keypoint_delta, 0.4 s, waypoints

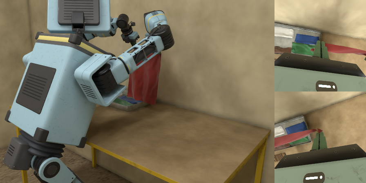R 128 170 1569, 24 94 24, 72 0 -69, 2. L -6 165 1718, 40 82 41, 73 -1 -69, 2. Base. Camera 1366, 0 26 97, 100 -1 0

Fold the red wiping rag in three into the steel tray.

R500500499504499497497499503 L500499499496501504503501497 B495571505
